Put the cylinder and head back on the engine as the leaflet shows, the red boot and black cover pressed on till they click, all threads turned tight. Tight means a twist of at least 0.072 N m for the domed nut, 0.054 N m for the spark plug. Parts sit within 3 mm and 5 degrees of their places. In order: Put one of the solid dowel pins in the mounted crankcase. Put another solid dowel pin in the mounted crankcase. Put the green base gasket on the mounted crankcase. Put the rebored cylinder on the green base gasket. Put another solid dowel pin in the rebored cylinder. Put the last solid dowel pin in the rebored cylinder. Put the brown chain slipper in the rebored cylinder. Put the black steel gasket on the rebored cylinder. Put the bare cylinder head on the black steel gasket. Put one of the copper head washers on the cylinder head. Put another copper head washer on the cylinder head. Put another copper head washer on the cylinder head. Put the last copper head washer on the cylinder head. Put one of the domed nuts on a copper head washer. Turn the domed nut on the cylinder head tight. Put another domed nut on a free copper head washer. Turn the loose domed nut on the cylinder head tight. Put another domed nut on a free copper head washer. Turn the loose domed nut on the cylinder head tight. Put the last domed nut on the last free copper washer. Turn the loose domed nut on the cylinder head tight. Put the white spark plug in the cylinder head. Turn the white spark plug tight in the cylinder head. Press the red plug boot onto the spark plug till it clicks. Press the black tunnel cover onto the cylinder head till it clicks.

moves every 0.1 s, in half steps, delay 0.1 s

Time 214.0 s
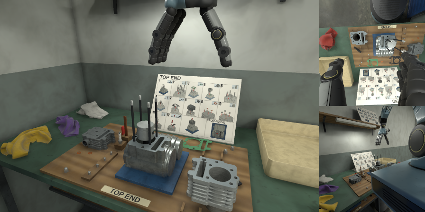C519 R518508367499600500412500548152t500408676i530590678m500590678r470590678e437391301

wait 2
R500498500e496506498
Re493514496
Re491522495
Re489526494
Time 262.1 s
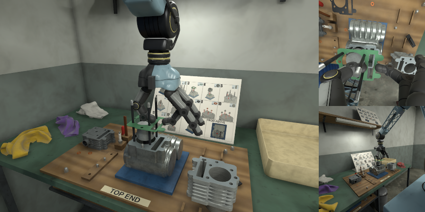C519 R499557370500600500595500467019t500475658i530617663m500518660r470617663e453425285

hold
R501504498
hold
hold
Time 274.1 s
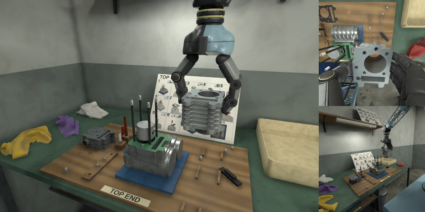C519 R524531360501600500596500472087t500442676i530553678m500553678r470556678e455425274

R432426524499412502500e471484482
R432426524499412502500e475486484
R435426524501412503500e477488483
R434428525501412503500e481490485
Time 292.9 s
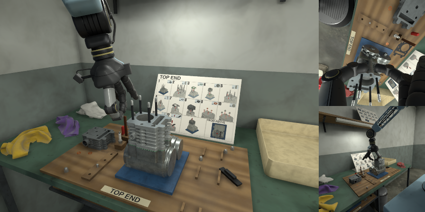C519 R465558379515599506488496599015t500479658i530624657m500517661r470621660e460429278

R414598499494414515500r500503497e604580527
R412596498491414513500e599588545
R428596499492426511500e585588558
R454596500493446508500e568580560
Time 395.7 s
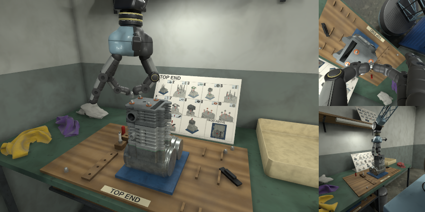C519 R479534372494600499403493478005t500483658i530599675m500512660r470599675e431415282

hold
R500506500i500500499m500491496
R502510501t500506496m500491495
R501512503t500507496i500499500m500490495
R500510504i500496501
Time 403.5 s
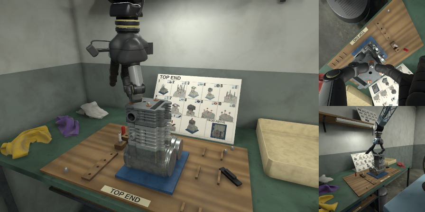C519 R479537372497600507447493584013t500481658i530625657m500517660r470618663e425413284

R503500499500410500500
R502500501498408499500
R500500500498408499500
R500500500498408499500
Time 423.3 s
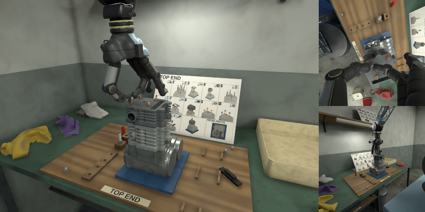C519 R479537372506600505579492561005t500484658i530596676m500513660r470598675e417412287

R501500498500580500500e503502504
R501500498500582500500r500497501
R501500498500582500500
R500502500500582500500
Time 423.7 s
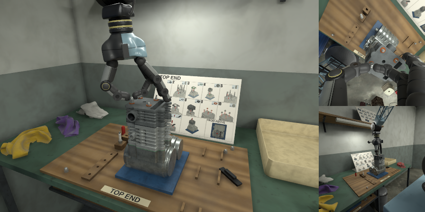C519 R479537372508600501599492508005t500484658i530595676m500513660r470596676e417412288

R498502499502584501500
R498502499502586501500
R498502499499586502500
R499502497499586502500
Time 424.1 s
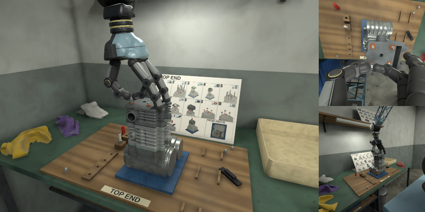C519 R479537372507600496586492450005t500484658i530595676m500513660r470595676e417413291

R499502497500586500500
R498502499500590500500
R498502499499592502500
R498502499499592502500
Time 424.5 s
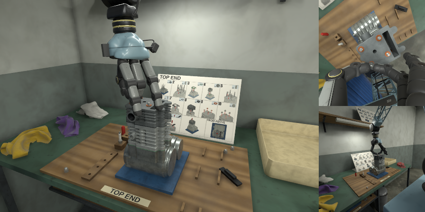C519 R479537372503600493539492408005t500484658i530595676m500513660r470595676e418414294

R498502499500592500500
R498502499500594500500
R498502499500594500500t500505496m500491495e507502504
R498502499500568500500t500502499m500496498
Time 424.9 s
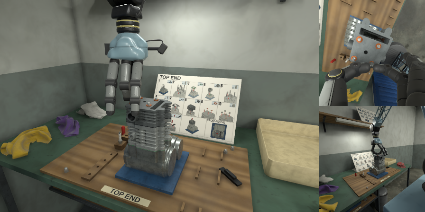C519 R479537372498600492475492404005t500484658i530595676m500513660r470595676e418414296

R498502499500534500500t500499500m500500501
R498502499500506500500m500501500
R500502500500490500500t500499500m500502500
R500502500500464500500t500499500
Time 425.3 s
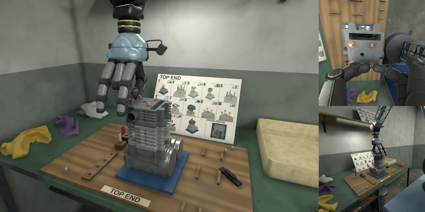C519 R479537372497600493463492407006t500483658i530595676m500513659r470595676e419414296

R500500500500432500500t500497500m500504501
R497500501500412500500t500497500
R500498500500408500500i500507497m500503500r500507497
R500500500500408500500t500499500i500516491r500516491
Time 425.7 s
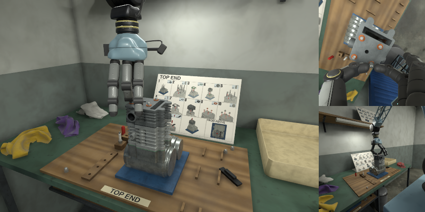C519 R479538372501600492517492402012t500481658i530596676m500516660r470596676e419414295

R500500500500408500500i500517490r500517490
R500500500500408500500i500516490r500516490
R500498500501410498500i500514490r500514490
R500500500501412498500i500511491r500511491
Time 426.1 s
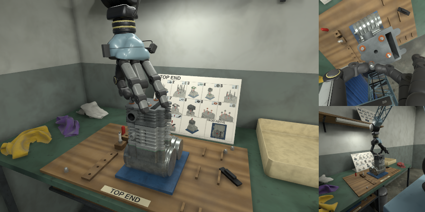C519 R479538372505600495573493432013t500480658i530616664m500517660r470617664e418413292

R498500499500414500500i500508494r500508494
R500498500500416500500
R501498498500416500500
R500498500501416498500
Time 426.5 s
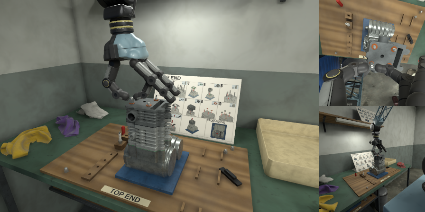C519 R479537372507600499599493486014t500480658i530624657m500517660r470624657e417412289

R500500500501418498500
R500502500500420500500
R501500498500420500500
R500500500500420500500e508500486
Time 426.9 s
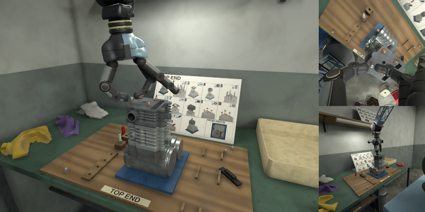C519 R479538372507600504590492543014t500480658i530624657m500517660r470624657e416412287

R500500500500420500500
R501500498500420500500
R500500500500420500500
R498500499500420500500
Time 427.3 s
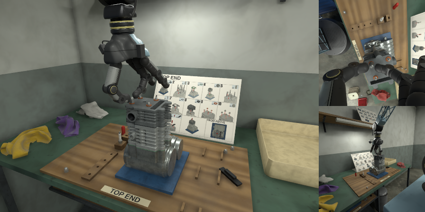C519 R479538372504600507553492585014t500480658i530624657m500517660r470624657e418412285

R501500498500418500500
R503500499500418500500
R500500500500418500500
R500500500501416498500
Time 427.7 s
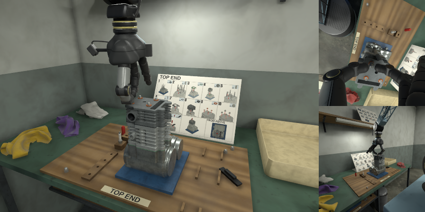C519 R479538372499600508497492600014t500480658i530624657m500517660r470624657e421413284

R500500500501416498500
R501498498500414500500
R500500500500414500500e530506496
R502502501500412500500
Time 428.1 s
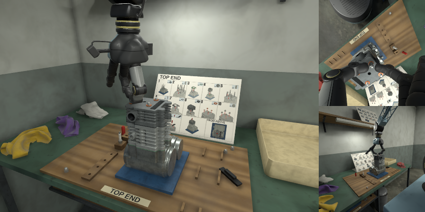C519 R479537372495600507440492580014t500480658i530624657m500517660r470624657e425413284

R502500501498410499500
R500500500498408499500
R500500500500408500500
R501500498500408500500
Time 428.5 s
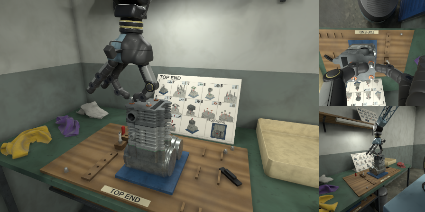C519 R479538372492600502404492527014t500480658i530624657m500517660r470624657e431415283

R500500500501408498500
R499500502500428500500
R500500500500462500500
hold
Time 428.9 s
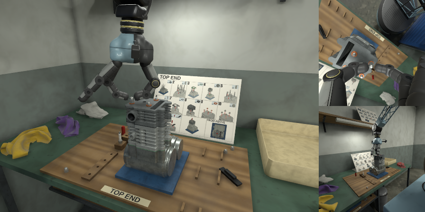C519 R479538372492600499403492478014t500480658i530624657m500517660r470624657e434416283

hold
hold
R498498499t500504499m500497500
R497498501t500505499m500495500
hold
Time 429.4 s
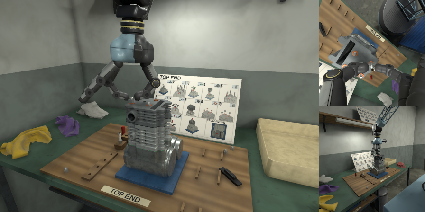C519 R479537372492600499403492478011t500482658i530624657m500516660r470624657e434416283

R500500500498506499500t500499500m500495500
R498500499500538500500t500499500m500495500
R498500499500572500500m500499500
R500500500500590500500t500503499i500498501m500497498r500498501
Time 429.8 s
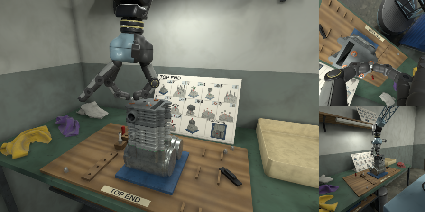C519 R478537372492600500400492495006t500482658i530624657m500512661r470624657e432415283

R502500501500592500500t500506497i500494505m500494496r500494505
R500498500500594500500t500507496i500493506m500491494r500493506
R500498500502594501500i500492506m500490494r500492506
R500500500502592501500i500492506m500489494r500492506
